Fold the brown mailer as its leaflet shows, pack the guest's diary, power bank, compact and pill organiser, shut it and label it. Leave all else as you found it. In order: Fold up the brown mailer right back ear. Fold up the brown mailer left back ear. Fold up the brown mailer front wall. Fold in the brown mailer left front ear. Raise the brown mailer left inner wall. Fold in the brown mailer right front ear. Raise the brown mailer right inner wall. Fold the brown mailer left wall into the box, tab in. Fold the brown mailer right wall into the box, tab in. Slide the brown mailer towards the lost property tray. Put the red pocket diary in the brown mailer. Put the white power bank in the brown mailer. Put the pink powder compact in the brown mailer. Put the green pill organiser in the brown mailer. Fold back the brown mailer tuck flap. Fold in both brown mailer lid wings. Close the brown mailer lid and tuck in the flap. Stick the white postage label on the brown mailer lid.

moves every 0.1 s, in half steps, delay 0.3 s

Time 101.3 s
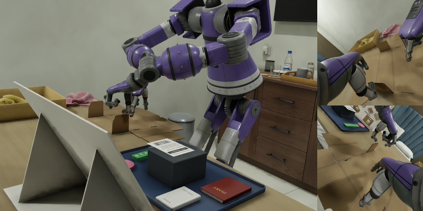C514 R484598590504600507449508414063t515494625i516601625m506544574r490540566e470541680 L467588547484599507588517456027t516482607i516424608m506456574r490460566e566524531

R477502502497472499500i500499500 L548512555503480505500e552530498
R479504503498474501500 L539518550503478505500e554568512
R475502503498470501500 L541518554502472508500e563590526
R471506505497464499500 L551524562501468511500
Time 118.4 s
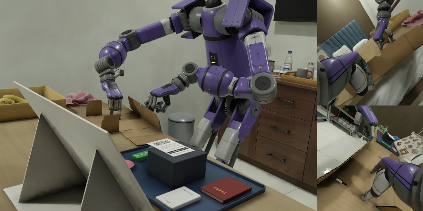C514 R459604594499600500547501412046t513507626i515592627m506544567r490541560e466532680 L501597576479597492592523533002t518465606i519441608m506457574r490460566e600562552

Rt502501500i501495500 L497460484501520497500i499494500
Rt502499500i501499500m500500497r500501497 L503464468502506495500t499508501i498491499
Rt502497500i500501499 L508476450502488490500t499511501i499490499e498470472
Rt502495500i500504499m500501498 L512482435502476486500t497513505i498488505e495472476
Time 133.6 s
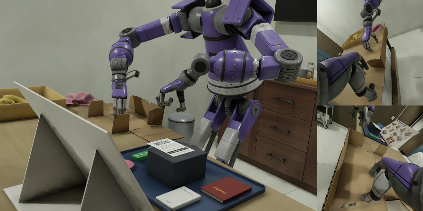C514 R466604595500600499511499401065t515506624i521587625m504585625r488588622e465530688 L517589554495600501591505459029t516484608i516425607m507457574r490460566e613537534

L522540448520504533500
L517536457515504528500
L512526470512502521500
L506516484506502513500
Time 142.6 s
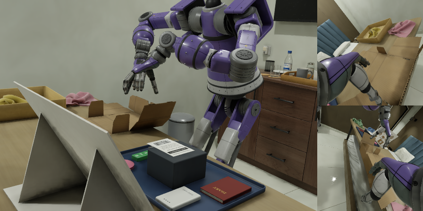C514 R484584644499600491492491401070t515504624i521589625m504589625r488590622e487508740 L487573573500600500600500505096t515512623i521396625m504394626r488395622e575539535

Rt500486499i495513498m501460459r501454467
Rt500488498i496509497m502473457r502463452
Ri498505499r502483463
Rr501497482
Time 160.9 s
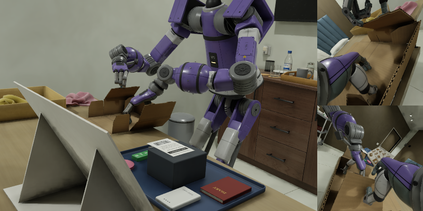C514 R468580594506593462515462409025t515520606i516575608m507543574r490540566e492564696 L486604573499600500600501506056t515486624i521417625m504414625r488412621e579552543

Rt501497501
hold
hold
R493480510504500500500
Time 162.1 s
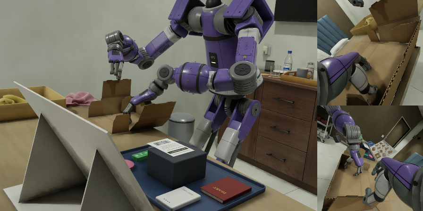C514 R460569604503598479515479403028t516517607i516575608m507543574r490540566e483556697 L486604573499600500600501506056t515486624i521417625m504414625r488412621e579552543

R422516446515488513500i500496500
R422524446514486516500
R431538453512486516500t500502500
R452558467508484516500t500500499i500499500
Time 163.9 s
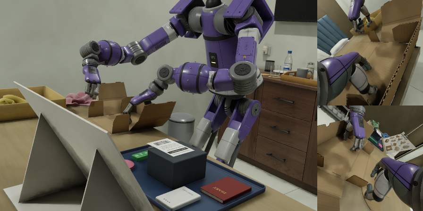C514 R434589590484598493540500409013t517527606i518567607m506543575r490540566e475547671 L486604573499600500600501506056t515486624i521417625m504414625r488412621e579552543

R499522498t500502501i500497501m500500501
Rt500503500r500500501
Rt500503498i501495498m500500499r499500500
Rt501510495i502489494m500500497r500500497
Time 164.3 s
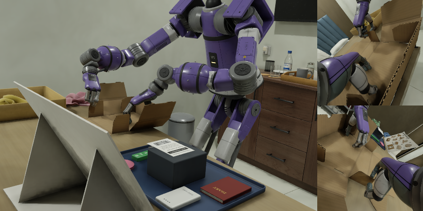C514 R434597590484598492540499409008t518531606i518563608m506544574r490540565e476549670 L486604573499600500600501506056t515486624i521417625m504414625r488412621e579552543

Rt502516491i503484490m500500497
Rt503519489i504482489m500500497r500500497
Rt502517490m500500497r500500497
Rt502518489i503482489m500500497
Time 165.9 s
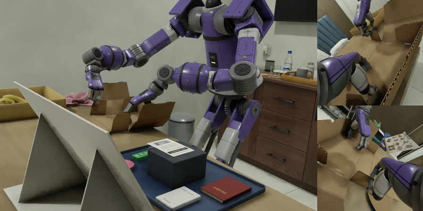C514 R438595593486599493541500409000t518540606i519554607m506545563r490543556e477550673 L486604574499600501600501506058t514488624i521417625m504414625r488412621e579552543

R545506516496500506500
R545514512495498509500
R545524512496498511500i506478480
R545534512496500511500
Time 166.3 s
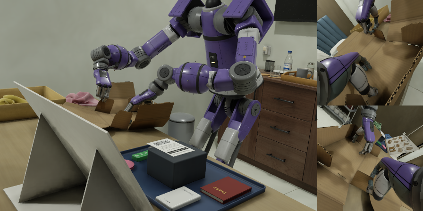C514 R445593598483598493540500408000t517539606i519553609m506545563r490543556e479553682 L486604574499600501600501506062t514492624i522416625m504414625r488412621e579552543

R544542515497502508500t506522486i506478482
R538550515501502506500
R527552516502500504500t507519491i506475481
R515544513t506515496
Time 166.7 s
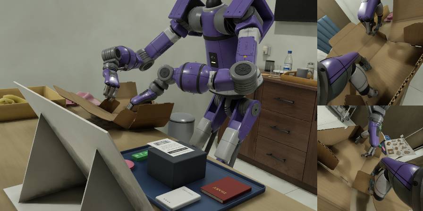C514 R452593599473596488538499408000t514541602i518556609m506545563r490543556e483557690 L486604574499600501600501506063t513494624i522417625m504414625r488412621e579552543

R504536514506498499500
hold
hold
hold
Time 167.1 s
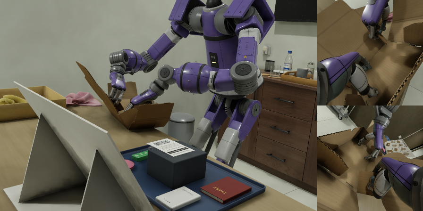C514 R457596600470594485537497407000t518548596i518560611m506545563r490543556e487560695 L486604574499600501600501506063t513493624i522416625m504413625r488412621e579552543

L505488497
L505452497
L500412500t501501500m500500501
L501396502500500500500t501502500i500498500m500498500r500499500e488460475
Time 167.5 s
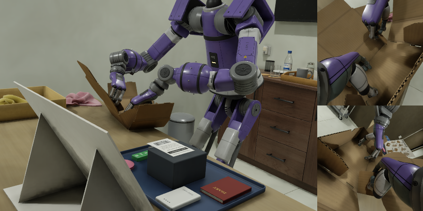C514 R457596600470594485537497407000t518548596i518560611m506545563r490543556e487560695 L487604574499600501600501506063t513493624i522416625m504413625r488412621e579552543

Rt500504505i505480481 L506388499501504502500t500504500i500497500m500496500r500497500e493450470
L514394493500512504500i500497500m500497500e504448467
L521420484502522508500
Rt500503506i505480481 L526448475503530512500t500501500
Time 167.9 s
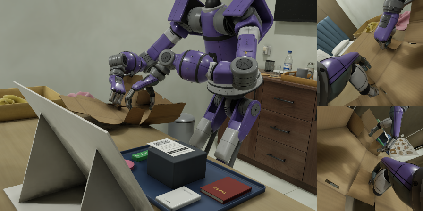C514 R456600602471595488537500407000t520557590i519549608m507545563r490543556e488560696 L487587574500600500600500506067t515494624i521412625m504412625r488412621e578547539

L527464472504534514500
L529472471504534514500
L527474472504534514500
L526474470504534514500
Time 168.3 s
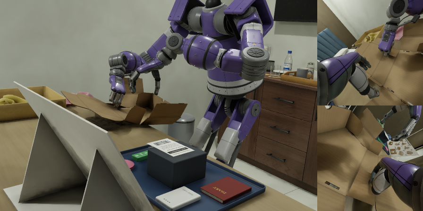C514 R456600601471595488538500407000t521558592i519550609m506545563r490543556e488560695 L492571570493600502599508489072t515497624i521410625m504410625r488409621e584537532

L521478475503526512500
L517484479502520510500
L508492489
L503498496501504502500
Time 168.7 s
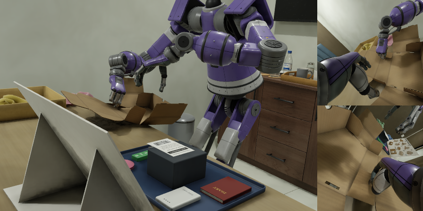C514 R457600601471595488538500407000t521558592i519550609m506545563r490543556e488560695 L497565564484598507593518467072t515497624i521410625m504410625r488409621e596530529

hold
hold
hold
hold
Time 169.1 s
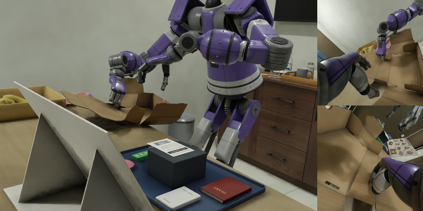C514 R456600601471595488538500407000t521558592i519550609m506545563r490543556e488560695 L498564562480598508589521461072t515497624i521410625m504410625r488409621e600527528

hold
hold
hold
L500502500
L500504500
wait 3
L499504522506492495500t500493500i500506500m500506500r500506500
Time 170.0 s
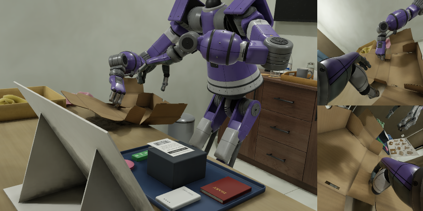C514 R457600601471595488538500407000t521558592i519550609m506545563r490543556e488560695 L498564562481598509589521461072t515497624i521410625m504410625r488409621e600528528

L498508547513484490500t500487500i500512500m500511500r500511500
L495512569517478485500t500487500i500512500m500512500r500512500
L493512574517474485500t500488500i500511500m500512500r500512500
L493512579519472484500t501493500i500504500m500502500r500506500
L494512578520474486500t500502500m500501500r500501500
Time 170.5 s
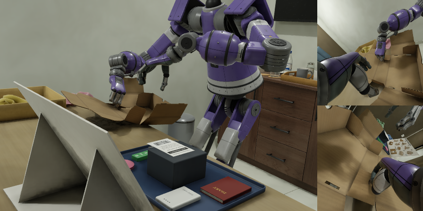C514 R457600601471595488538500407000t521558592i519550609m506545563r490543556e488560695 L498565567484598512592519466060t515490624i521416625m504416625r488415621e598529528

L495514580521474484500t500499500i500502500m500503500r500502500
L495516580521472484500t501490498i500507499m500505499
L496518581517470485500t500499500i500502500m500502500r500502500
L500524586516468488500t500495500i500504500m500502500e455552541
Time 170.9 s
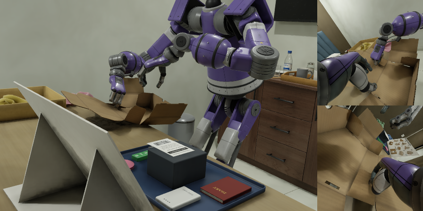C514 R457600601471595488538500407000t521558592i519550609m506545563r490543556e488560695 L497567583491597523598512486041t515481624i521425625m504424625r488425622e590537531

L509530586512468492500t499503501i500498500m500500501
L516538587507466497500
L521544587502464499500i500498500
L522548585500464500500t500498500i500502500m500503499r500503500
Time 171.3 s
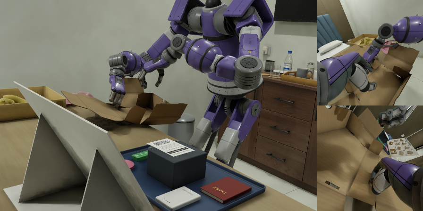C514 R457600601471595488538500407000t521558592i519550609m506545563r490543556e488560695 L497571600495594534600502508034t515477624i521429625m504428625r488427622e580547539

L517554569500470500500t500495499i500501500m500502499
L508560549500480500500t501487498i500505499m500504499r500506500
L501564530t500497500i500503500m500504500r500504500e513524532
L497560517t500499501i500508501m500504501r500505500e513512514
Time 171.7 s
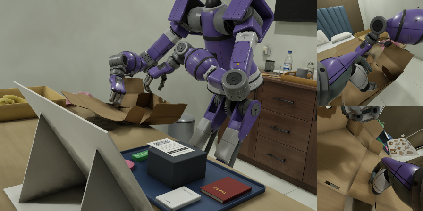C514 R457600601471595488538500407000t521558592i519550609m506545563r490543556e488560695 L500580618488593535594500533034t515478624i521429625m504428626r488428622e575562554

L497552508t500505501i500502501m500504501r500505500e514506507
L498540505i500504500m500505500e511506506
L499524503t500491498i500505499m500503499
Lt502478494i500512497m500504498
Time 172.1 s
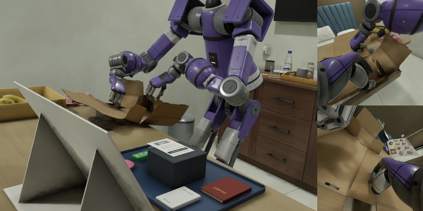C514 R456600601471595488538500407000t521558592i519550609m506545563r490543556e488560695 L501592626485593534591500541023t515472624i521434625m504433625r488434622e577568563

Lt503467487i499517493m500507496
Lt503474489m500507497r500505500
Ri506479479 Lt501483492i500508496m500505498
Lt501492497i500505499m500500501
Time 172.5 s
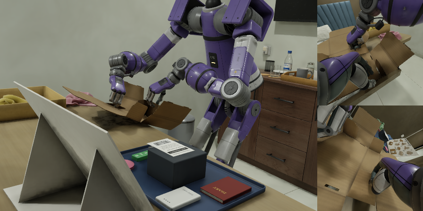C514 R457600601471595488538500407000t521559591i519549609m506545563r490543556e488560695 L500598627485593534591500541011t516465623i521442624m504438625r488438622e579569563

Lt498514505i501493503m500495504r500502500
Li500497503m500499504r500505500
Li500499502m500502502
Li500504500m500505500r500505500
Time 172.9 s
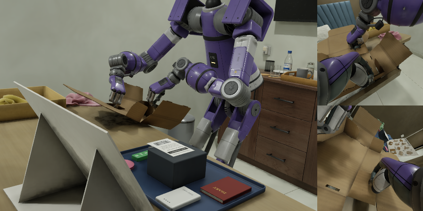C514 R456600601471595488538500407000t521559592i519550610m507545563r490543556e488560695 L501598627485593534591500541000t517455620i521445623m504445622r488442622e579569563

Li500506500m500506500
Lt500499500i500506500m500505500
Lt500492498i500504498m500502499
Lt502477493i499510495m501505497
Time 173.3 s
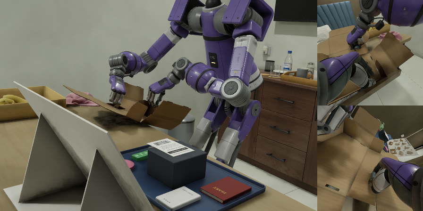C514 R457600601471595488538500407000t521558592i519550610m507545563r490543556e488560695 L500598627485593534591500541009t515468624i521443626m504445625r488447622e579569563

Lt504467486i499515492m501508495r500504500
Lt504469485i499515493m501508496
Li500516492
Lr501505497
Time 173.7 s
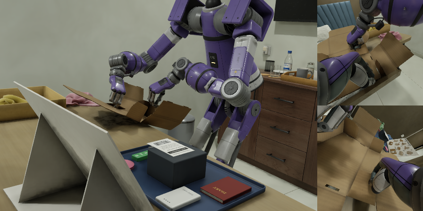C514 R457600601471595488538500407000t521558592i519550610m507545563r490543556e488560695 L500597627485593534591500541000t516461623i521451624m504450624r488449622e579569563

Lr501506497
Lt504472485i498517491m499507496
Li497517492r501504498
Lm500507496r501505498
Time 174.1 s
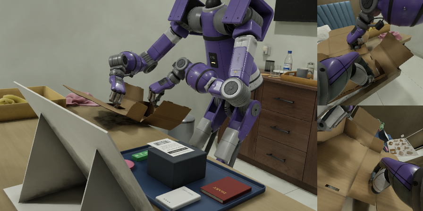C514 R457600601471595488538500407000t521558592i519550610m507545563r490543556e488560695 L500597627485593534591500541000t515457622i521450624m505452624r488452622e579569563

L499500498
hold
hold
hold
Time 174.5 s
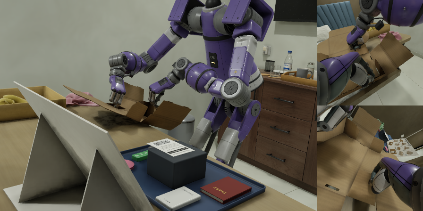C514 R457600601471595488538500407000t521558592i519550610m507545563r490543556e488560695 L500597627485593534591500541000t515458623i522452624m503452623r487453622e579569563

Lt504476489i497512494m501504498r501502498
Lt502495497i499498499m500492501r499491501
Lt500519502i500478501m499476503r500475501
Lt500527502i501475501m499473503r500473501
L498500501t500525502i500478501m501482501r501484499
Lt500517500m501491499r501491499
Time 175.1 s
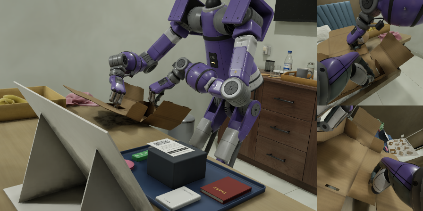C514 R457600601471595488538500407000t521558592i519550610m507545563r490543556e488560695 L500597627485593534591500541000t515458623i521449625m503451623r487451621e579569563

Lt500510499
Lt500504500
Lt500497500
hold
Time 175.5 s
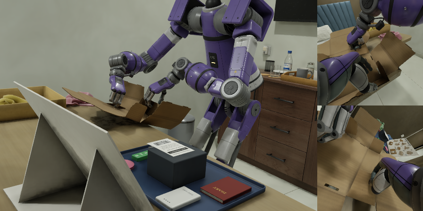C514 R457600601471595488538500407000t521558592i519549610m507545563r490543556e488560695 L500597627485593534591500541045t515484624i521424626m504424626r488425622e578569563

Lt500495500
hold
Lt499497500
Lt499497500
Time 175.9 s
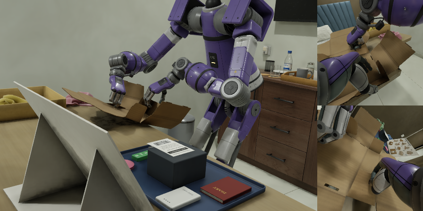C514 R457600601471595488538500407000t521558592i519549610m507545563r490543556e488560695 L500597627485593534591500541049t515487624i521423626m504422625r488422622e578569563

hold
hold
hold
hold
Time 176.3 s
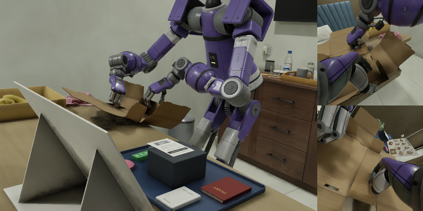C514 R457600601471595488538500407000t521558592i519549610m507545563r490543556e488560695 L500597627485593534591500541046t515484624i521423626m504422625r488422622e578569563

L505496502t499503500i500496500m500496500r500496500
L511494504t499504500
L515496508t500505500
L515498508t500503500
L511498506
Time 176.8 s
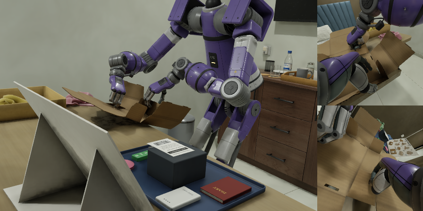C514 R457600601471595488538500407000t521558592i519549609m507545563r490543556e488560695 L500597627485593534591500541047t515483624i521422626m503421625r488421622e578569563

hold
hold
hold
hold
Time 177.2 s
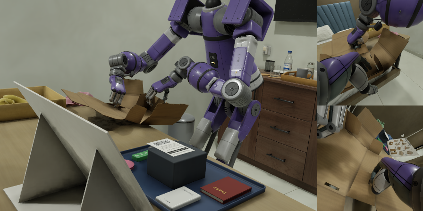C514 R457600601471595488538500407000t521558592i519549609m507545563r490543556e488560695 L503596628485593534591500541054t514488624i521419626m503419625r488419622e580570564

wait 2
L497504499t501494500i500505500m501505500r500505500
L495510498
L494512496i500505500m500505500r500505500
L495510498t500496500i500506500m500505500r500505500
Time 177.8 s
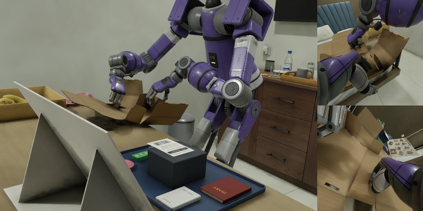C514 R457600601471595488538500407000t521558592i519549610m507545563r490543556e488560695 L503596628485593534591500541054t515488624i521419626m504419625r488419622e580570564

L497506499t500496500i500506500m500505500r500505500
Lt500496500i500506500m500505500r500505500
Lt500496500i500506500m500505500r500505500
Lt500496500i500506500m500505500r500505500
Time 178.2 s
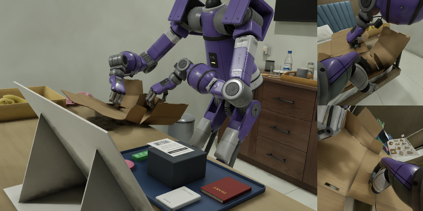C514 R457600601471595488538500407000t521559592i519549610m507545563r490543556e488560695 L502599628485593534591500541040t515481624i521427626m504426625r488426622e580570564

Lt500496500i500506500m500505500r500505500
Lt500496500i500506500m500505500r500505500
Lt500495500i500506500m500505500r500506500
Lt499495500i500506500m500505500r500506500
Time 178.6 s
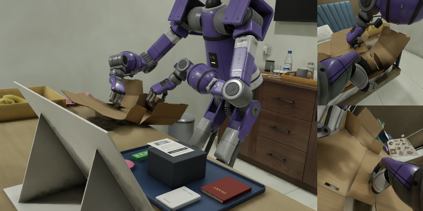C514 R457600601471595488538500407000t521559592i519549610m507545563r490543556e488560695 L502599628485593534591500541028t515476624i521435626m504433625r488432622e580570564

Lt499495500i500507500m500505500r500506500
Lt500495500i500507500m500505500r500506500
Lt500495500i500504499m500505500r500506500
Lt500495500i500501499m500505500r500506500
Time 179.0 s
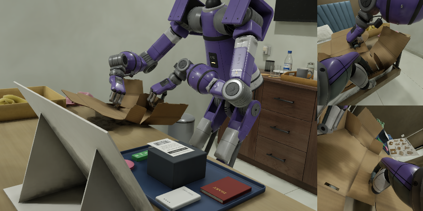C514 R457600601471595488538500407000t521559591i519549609m507545563r490543556e488560695 L502599628485593534591500541015t515471624i521442626m504439625r488440622e580570564

Lt500499500m500505500r500505500
Lt500499500i499501500m500501500r500502499
L500502500t501486495i499508497m500503497r500505498
Lt503473489i499515494m500507496r501506497
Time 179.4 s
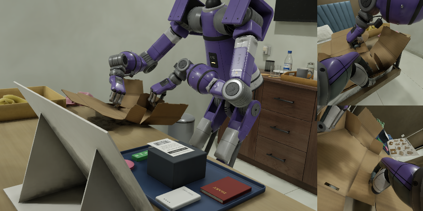C514 R457600601471595488538500407000t521559591i519549609m507545563r490543556e488560695 L502599628485593534591500541006t515466625i522446626m504444626r488445623e580570564

Lt504467483i498520490m501510494r501507497
Lt504470485m501510495r501508497
Lt504471486r501507497
hold
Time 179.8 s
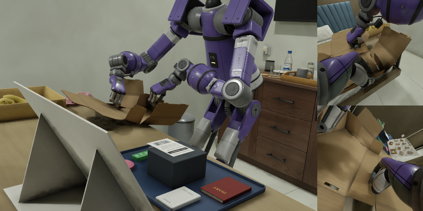C514 R457600601471595488538500407000t521558591i519549609m507545563r490543556e488560695 L502599627484593534591500541000t515461623i522448625m504446625r487446622e580570564

Lr501507497
R497500499t500502505i505480482
Rt499495509i503489489m500500502r500499502
R497496499t497482513i500506497m500500505r500499505
R496486502t495472514i498520500m500498508r500497507 L504500503
